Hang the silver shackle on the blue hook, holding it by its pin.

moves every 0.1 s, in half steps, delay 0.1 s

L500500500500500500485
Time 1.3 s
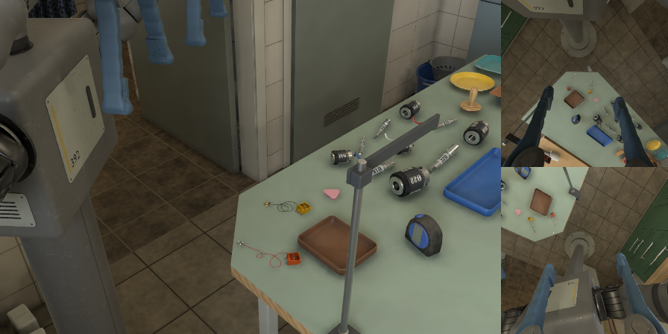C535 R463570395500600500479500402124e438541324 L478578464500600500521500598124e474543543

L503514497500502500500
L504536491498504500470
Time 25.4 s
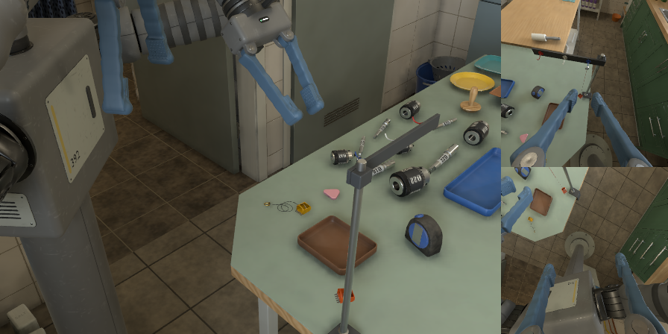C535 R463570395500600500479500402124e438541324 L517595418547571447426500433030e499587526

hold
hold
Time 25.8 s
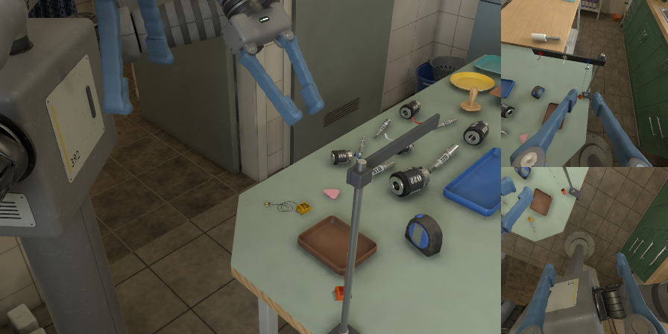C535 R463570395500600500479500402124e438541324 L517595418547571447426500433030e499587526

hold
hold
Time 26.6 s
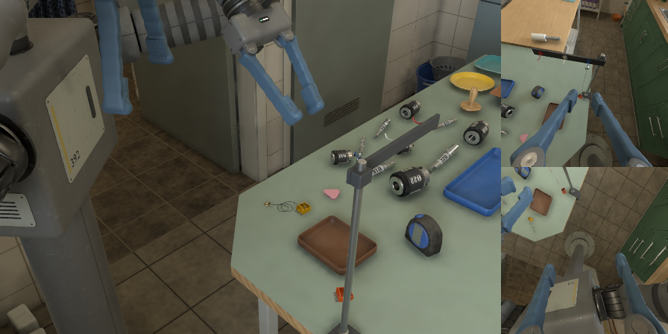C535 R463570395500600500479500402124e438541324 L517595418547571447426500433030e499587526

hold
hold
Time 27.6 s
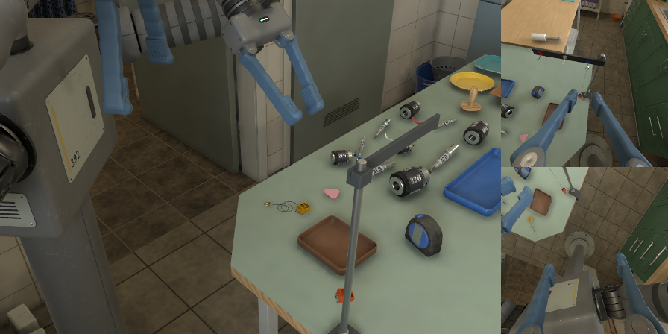C535 R463570395500600500479500402124e438541324 L517595418547571447426500433030e499587526

hold
hold
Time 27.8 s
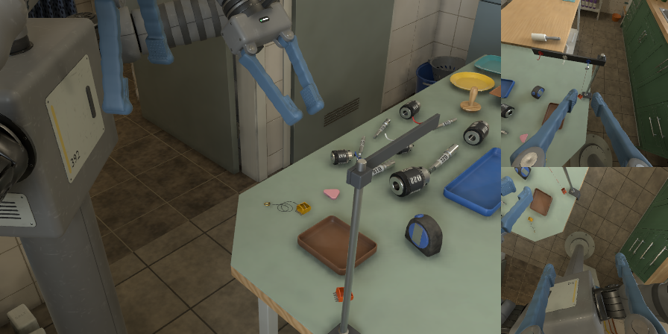C535 R463570395500600500479500402124e438541324 L517595418547571447426500433030e499587526

hold
hold
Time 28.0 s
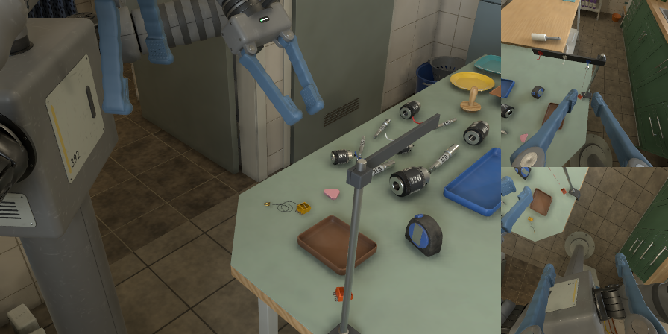C535 R463570395500600500479500402124e438541324 L517595418547571447426500433030e499587526

hold
hold
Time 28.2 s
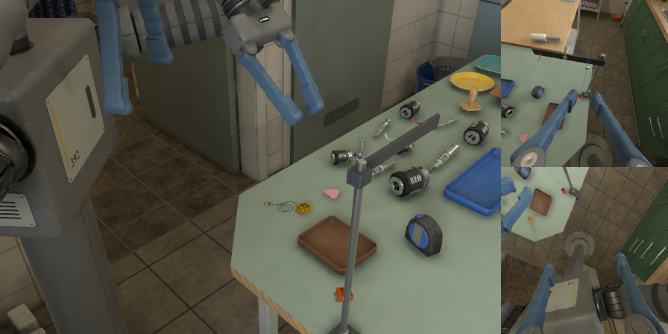C535 R463570395500600500479500402124e438541324 L517595418547571447426500433030e499587526

hold
hold
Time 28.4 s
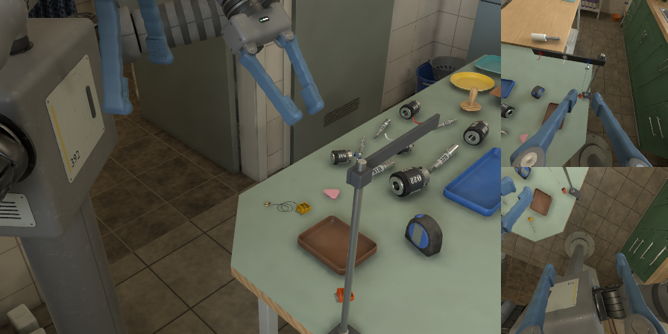C535 R463570395500600500479500402124e438541324 L517595418547571447426500433030e499587526

hold
hold
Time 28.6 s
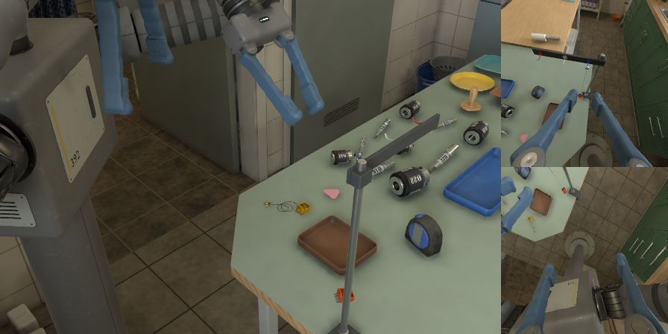C535 R463570395500600500479500402124e438541324 L517595418547571447426500433030e499587526

done
